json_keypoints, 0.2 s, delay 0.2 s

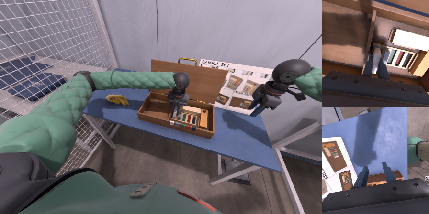R 566 -364 179, 0 0 -100, -99 11 0, 40. L 584 9 82, 0 0 -100, -11 -99 0, 15. Base. Head 12 48. Camera 140 12 589, 65 14 -74, 20 -98 0
{"right": {"points": [566.5, -363.5, 299.4, 596.1, -367.3, 179.4, 536.4, -360.5, 179.4]}, "left": {"points": [584.7, 9.1, 201.6, 582.5, -7.8, 81.6, 586.4, 26.8, 81.7]}, "base": [0.0, 0.0, 0.000], "head": [0.202, 0.830]}

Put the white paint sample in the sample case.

{"right": {"points": [566.3, -364.1, 299.3, 596.0, -367.7, 179.3, 536.2, -360.9, 179.4]}, "left": {"points": [583.8, 9.4, 191.1, 582.6, -0.4, 71.1, 584.8, 19.4, 71.1]}}
